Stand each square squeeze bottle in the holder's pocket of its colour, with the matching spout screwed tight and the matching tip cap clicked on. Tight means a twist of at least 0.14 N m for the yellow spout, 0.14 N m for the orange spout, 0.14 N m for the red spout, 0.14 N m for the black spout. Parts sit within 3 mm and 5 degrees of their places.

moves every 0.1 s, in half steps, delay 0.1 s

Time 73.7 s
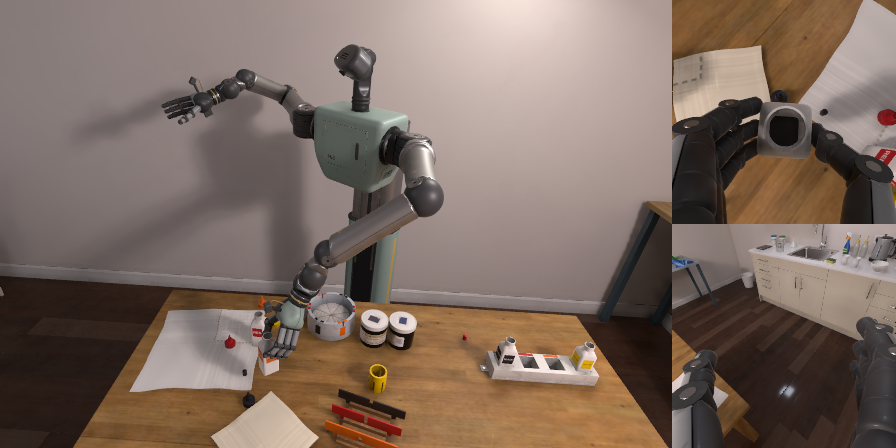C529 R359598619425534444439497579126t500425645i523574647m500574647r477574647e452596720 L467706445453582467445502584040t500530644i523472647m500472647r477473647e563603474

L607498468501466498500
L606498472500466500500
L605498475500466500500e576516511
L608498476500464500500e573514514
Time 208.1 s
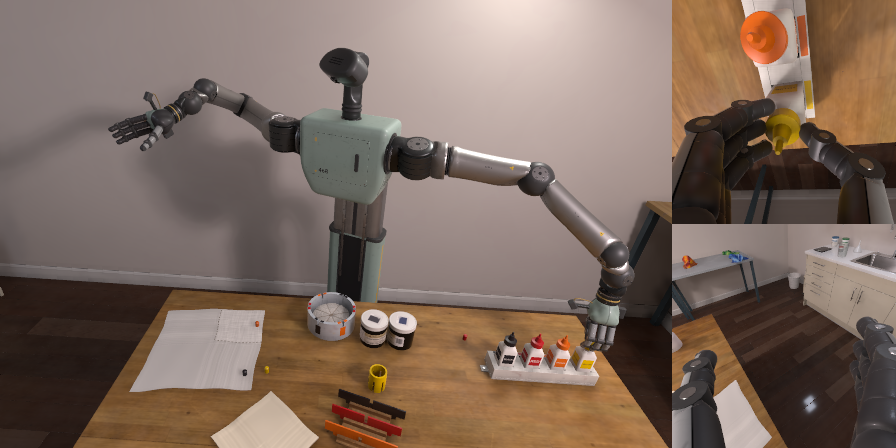C529 R352598543443534425419497559126t500425645i523574647m500574647r477574647e411597665 L703713466496599489539511591030t500523645i523483645m500476647r477482645e651605517

L500500500502606501500
L501498498502606501500
L501500498500608500500
L499500498500608500500
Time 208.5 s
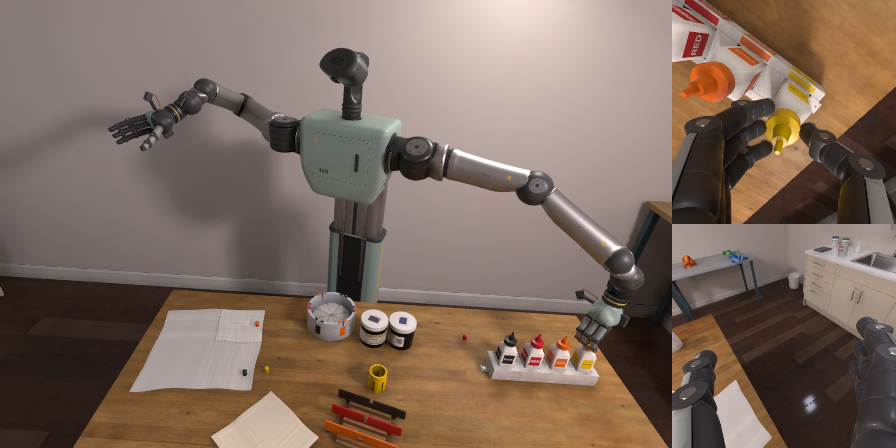C529 R352598543443534425419497559126t500425645i523574647m500574647r477574647e411597665 L703713466490599496593511535030t500523645i523483645m500476647r477482645e647609508

L499500498500608500500
L499500498500606500500
L498500499502606501500
L498500499502606501500e481520478
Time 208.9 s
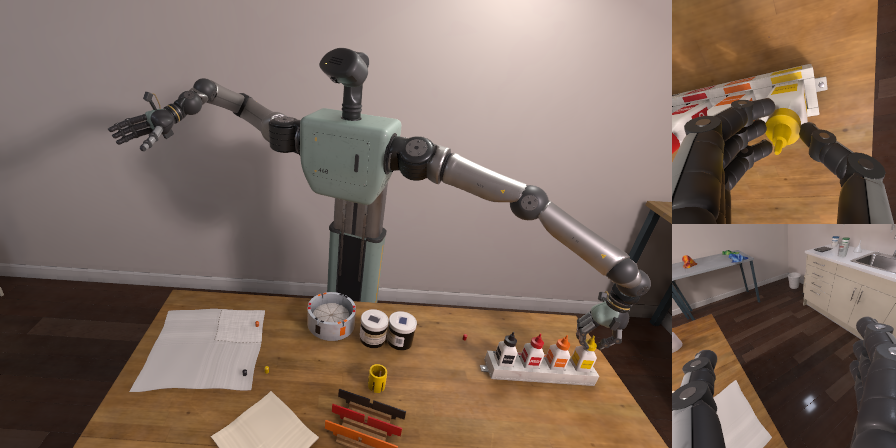C529 R352598542444534425419496559126t500425645i523574647m500574647r477574647e411597665 L703713466489599504589511456030t500523645i523483645m500476647r477482645e642617501

L496498499500606500500
L496498499500606500500
L498500501500606500500
L497500503500604500500
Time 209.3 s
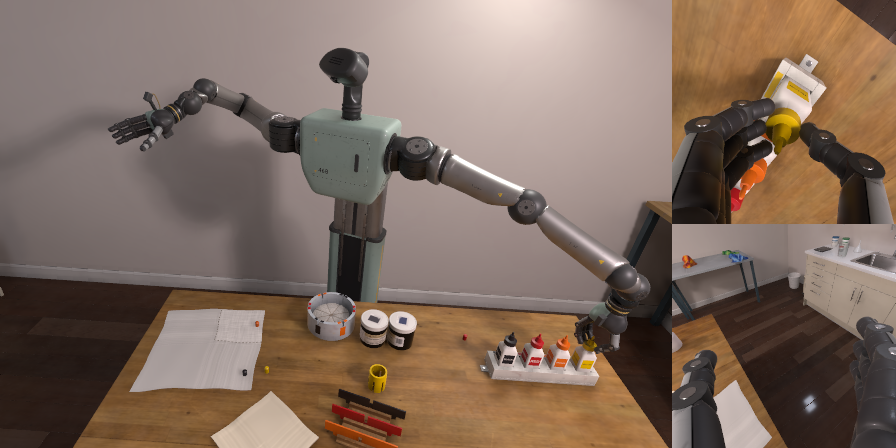C529 R352598542443534425419496559126t500425645i523574647m500574647r477574647e411597665 L703714465495599510530511405030t500523645i523483645m500476647r477482645e640617497

L497498503500604500500e516478517
L497500503502606501500
L496500505502608501500
L495498503500602500500
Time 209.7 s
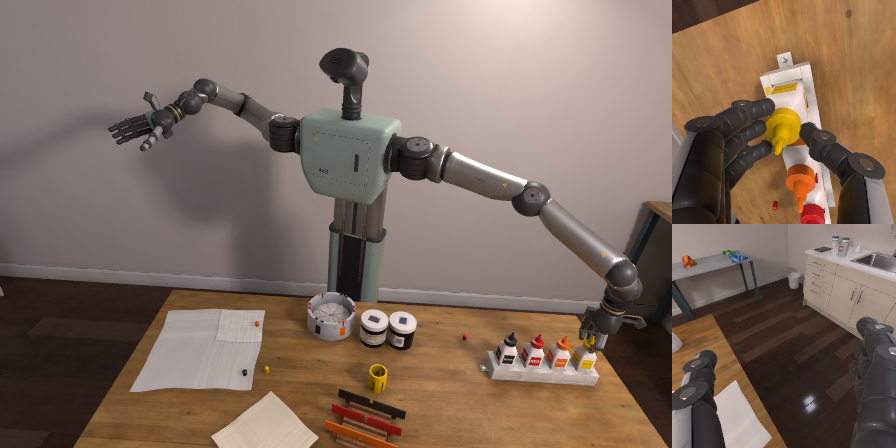C529 R352598543443534425419496559126t500425645i523574647m500574647r477574647e411597665 L702714465505599510453511412030t500523645i523483645m500476647r477482645e643612501

L497498503500568500500
hold
hold
hold
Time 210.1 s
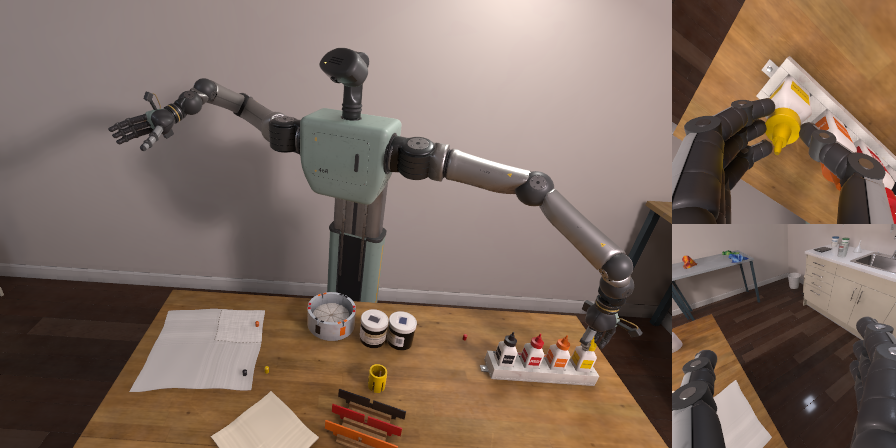C529 R352598543443534425419497559126t500425645i523574647m500574647r477574647e411597665 L702714465509599507417512446030t500523645i523483645m500476647r477482645e647608508

hold
hold
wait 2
Lt500496499m500506499
Lt500499500m500501500
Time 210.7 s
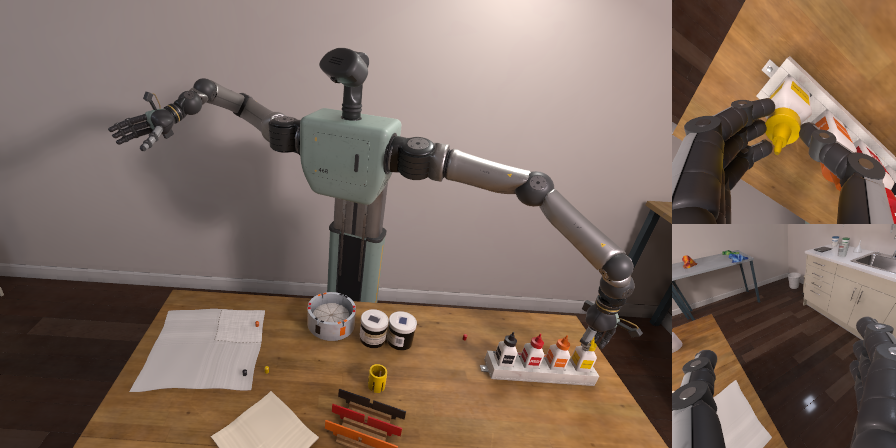C529 R352598543444534425419497559126t500425645i523574647m500574647r477574647e411597665 L702714465509599507417511445031t500523645i523483645m500475647r477482645e647608508

Lt500501500i500499500m500499500r500499500
L499498502500498500500
L499498502500492500500t500501500i500498500m500500499r500498500
L499500502500480500500t500502500i500498500m500499500r500498500
L500500500500446500500t500505500i500495500m500496500r500495500
L502498499498410499500t500507500i500491501m500495500r500492501
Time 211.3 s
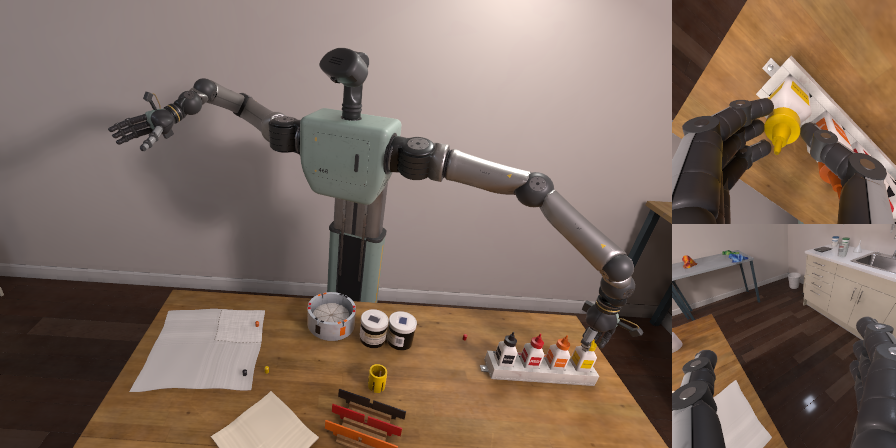C529 R352598543443534425419497559126t500425645i523574647m500574647r477574647e411597665 L702714465508599508421511439034t500525645i523481645m500474647r477481645e646609506

L502498499498394499500t500505500m500497500r500492501
L502498501501392498500i500494501m500500499e472534465
L501498502501394498500
L502496501498394499500
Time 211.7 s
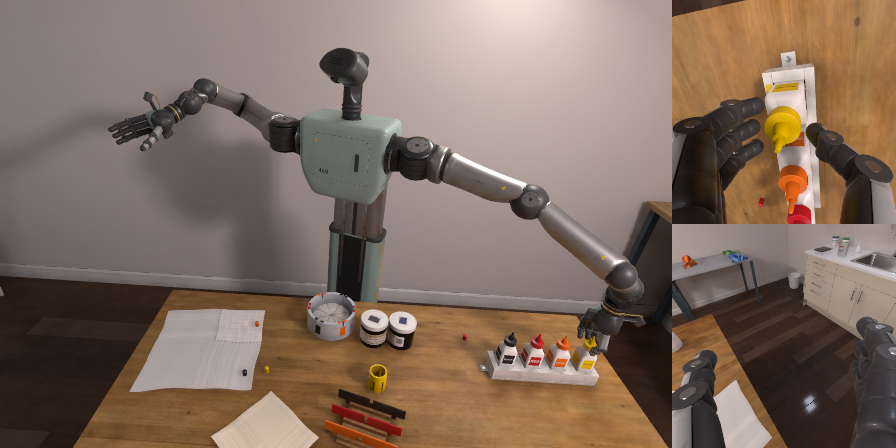C529 R352598542444534425419496559126t500425645i523574647m500574647r477574647e411597665 L702714465501599512484512402043t500531645i523473646m500470647r477473646e641615498

L503498505498392499500r500499500
L501498504498392499500
L503498505498392499500
L503498505500392500500e512496518
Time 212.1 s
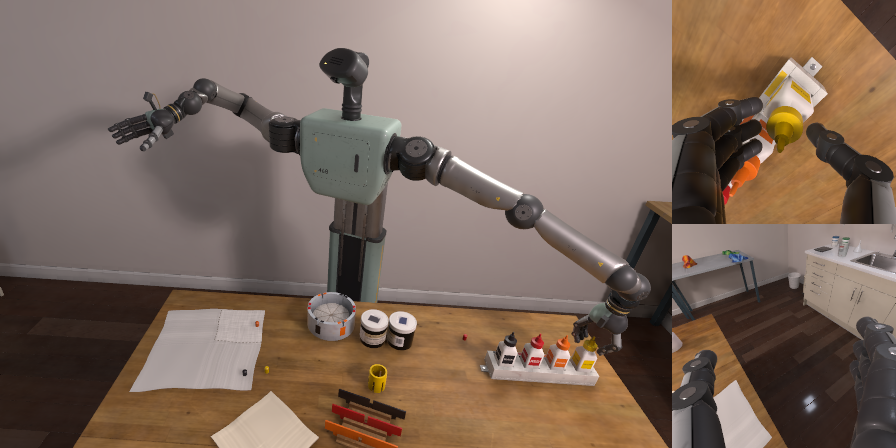C529 R352598542444534425419496559126t500425645i523574647m500574647r477574647e411597665 L703714465492599508560511421043t500531645i523472647m500471646r477472646e639622497

L501498504500392500500
L498498506501394498500
L498498506501408498500e525464528
L501496504498422499500
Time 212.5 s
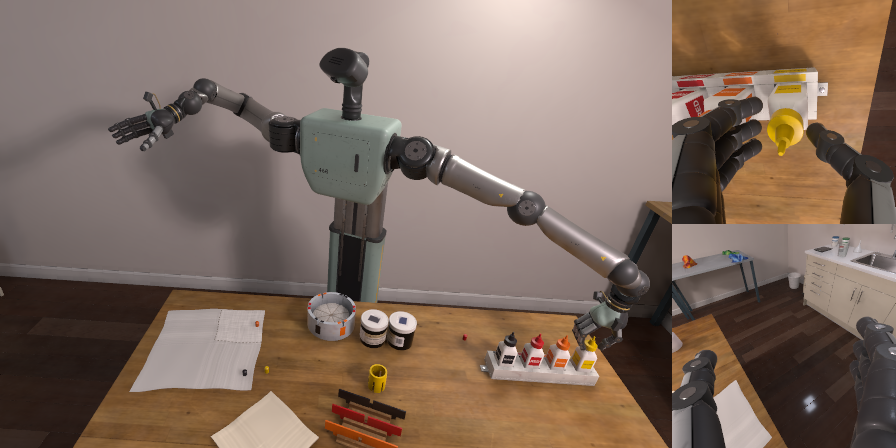C529 R352598543444534425419496559126t500425645i523574647m500574647r477574647e411597665 L703714466489599501599511490043t500531645i523472647m500471646r477471646e642620501

L499496502498430499500
L498494501498420499500
L494496500498408499500e518452532
L496496501498400499500
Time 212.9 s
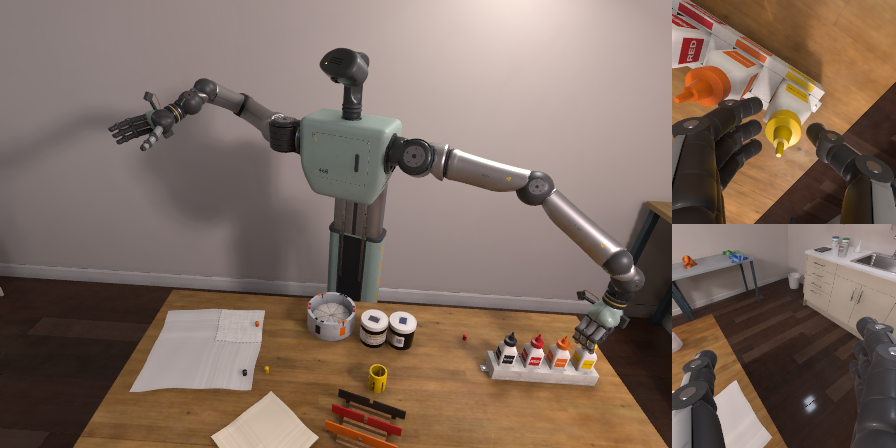C529 R352598543443534425419496559126t500425645i523574647m500574647r477574647e411597665 L703714466491599494588511547043t500531645i523472647m500471646r477471646e648606510

L496500501498392499500
L498498506498390499500
L497498503498392499500
L495498503500392500500
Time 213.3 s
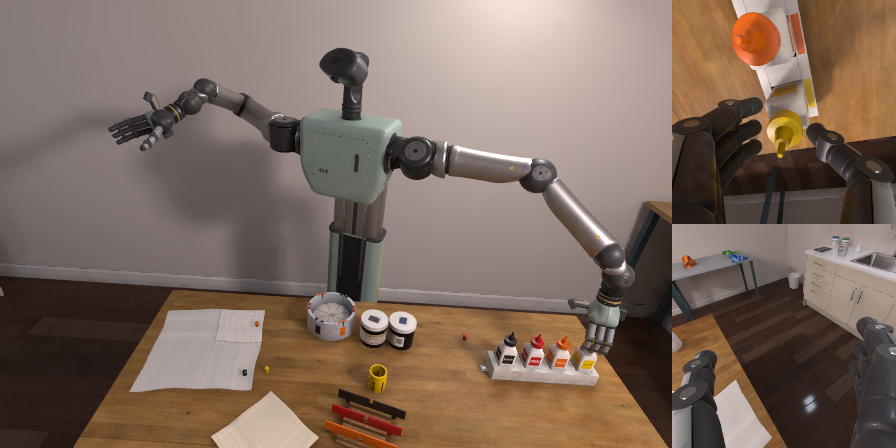C529 R352598543443534425419496559126t500425645i523574647m500574647r477574647e411597665 L702714466498599489529511595043t500531645i523472647m500471646r477471646e651600516

L496498501500392500500
L498498499498392499500
L496498499498392499500
L496498499500392500500
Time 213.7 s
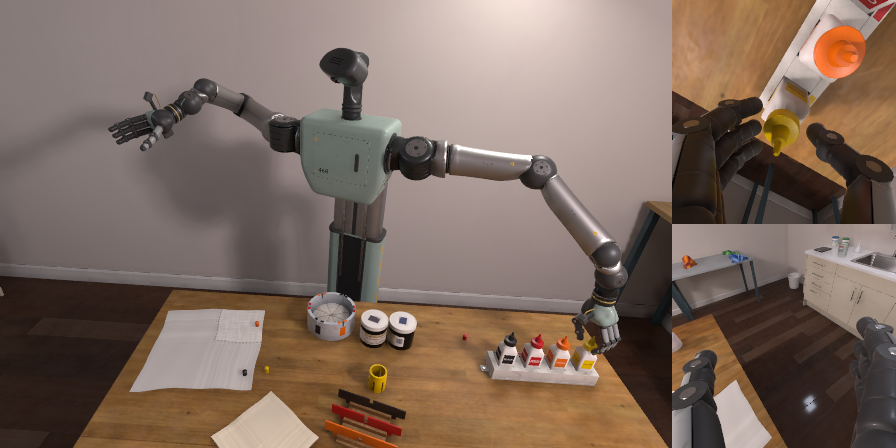C529 R352598543443534425419497559126t500425645i523574647m500574647r477574647e411597665 L702714466507599491449511585043t500531645i523472647m500471646r477471646e652600519

L499498498500394500500
L498498499500426500500
L498498499500470500500
hold
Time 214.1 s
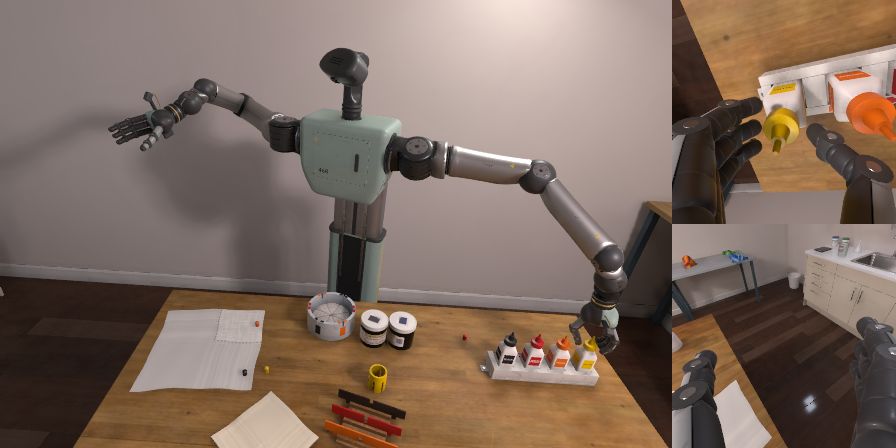C529 R352598543444534425419496559126t500425645i523574647m500574647r477574647e411597665 L702714466511599498405511530043t500531645i523472647m500471646r477471646e651603516

hold
Lt500499500i500501500
Lt500496500i500504500m500504500r500503500
Lt500492500i500508500m500507500r500507500
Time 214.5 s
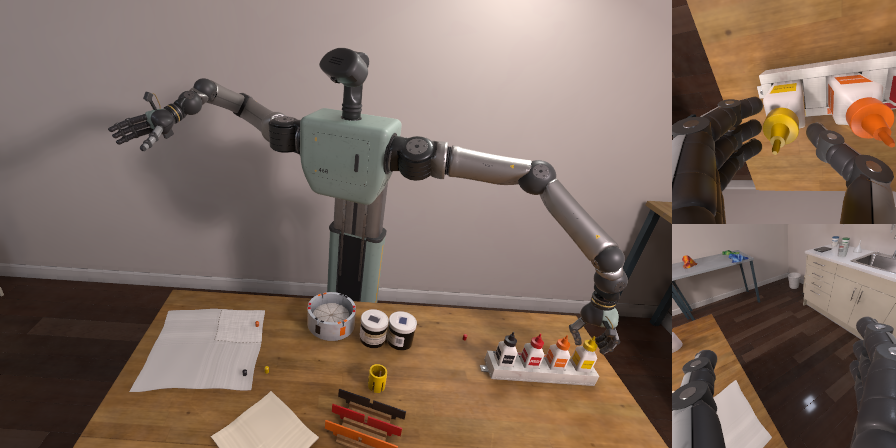C529 R352598543443534425419497559126t500425645i523574647m500574647r477574647e411597665 L702714466511599498405511528043t500531645i523472647m500471646r477471646e651603516

Lt500489500i500510500m500510500r500510500
Lt500489500i500507500m500511500r500511500
Lt500500499i500505500m500499500r500504500
Lt500502499i500504500r500504500
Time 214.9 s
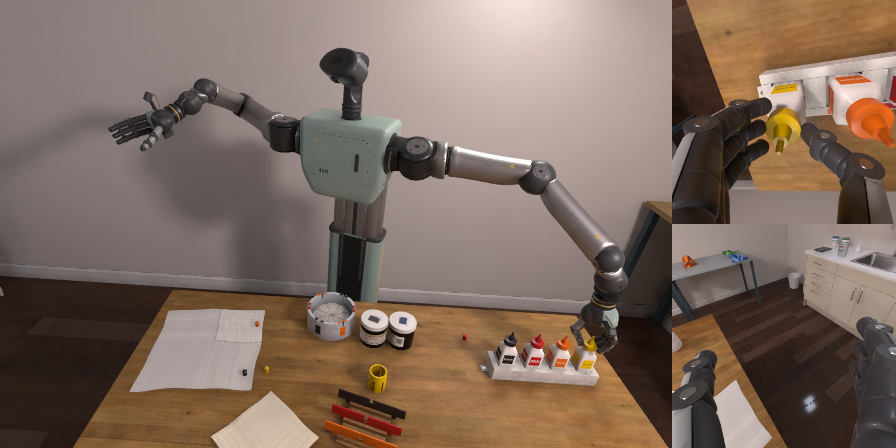C529 R352598543443534425419496559126t500425645i523574647m500574647r477574647e411597665 L702714466511599498405511528031t500524646i523481647m500476647r477481646e651603516

Lt500492498i500502499m500506498r500501500
Lt500484495i500505498m500511497r500504498
Lt500478492i500508497m500514497r500507497
Lm500515496
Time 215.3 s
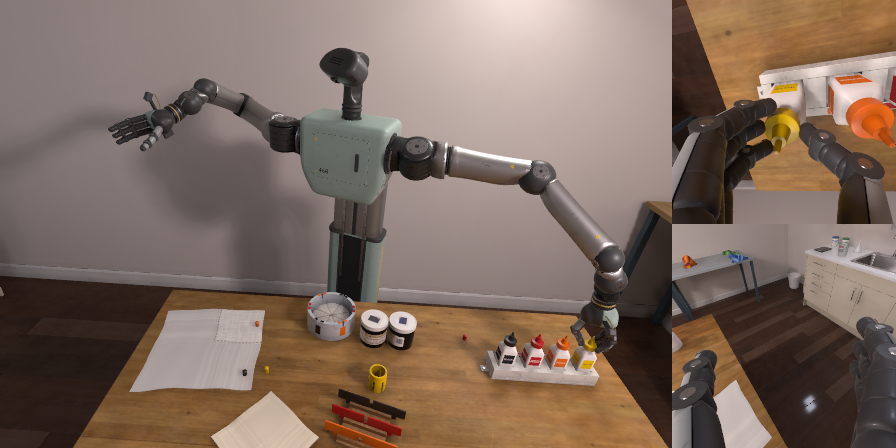C529 R352598543443534425419496559126t500425645i523574647m500574647r477574647e411597665 L702714466511599498405511528030t500522645i523485646m500474647r477484646e651603516

Lt500484494m500519495
Lt500485494m500522493
Li500503499
hold
L499500504500530500500e504500509
L499502504500574500500
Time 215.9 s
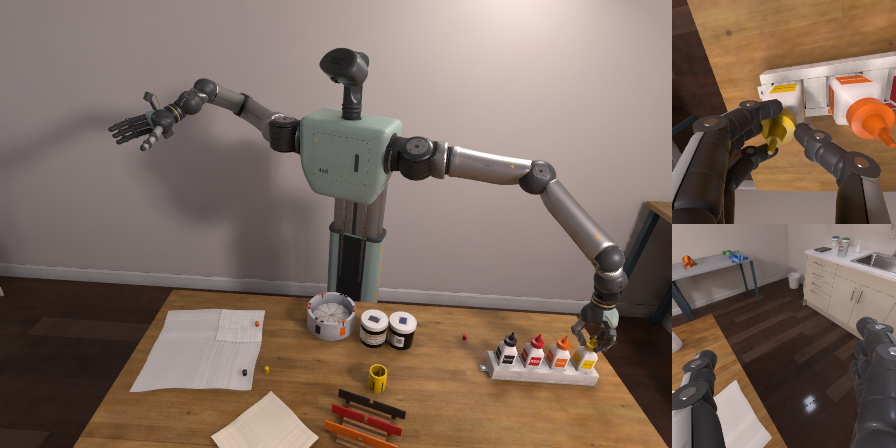C529 R352598543443534425419496559126t500425645i523574647m500574647r477574647e411597665 L702714466511599498405511528029t500518644i523490644m500472648r477488644e651603516

L499500504500596500500
L501500504500602500500
L501502502501604502500
L501500502501602502500
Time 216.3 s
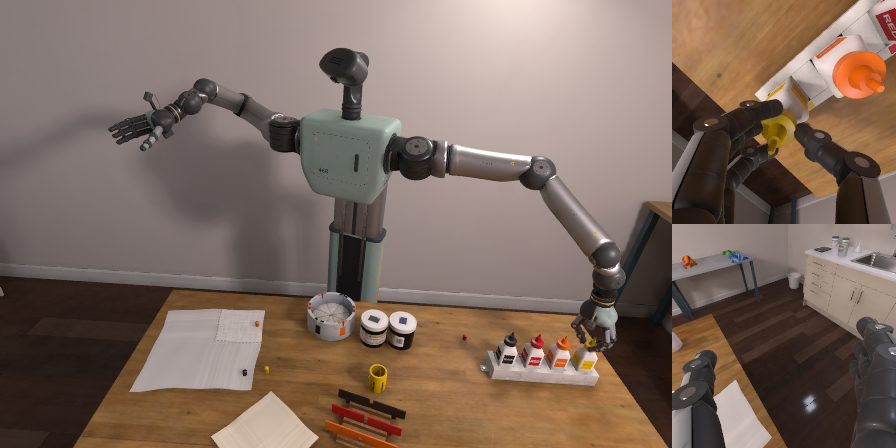C529 R352598543444534425419497559126t500425645i523574647m500574647r477574647e411597665 L702714466508599491442512580029t500518644i523490644m500472648r477489644e652600519

L502500501502602501500
L502500501500602500500
L502500501500604500500
L502500501502602501500
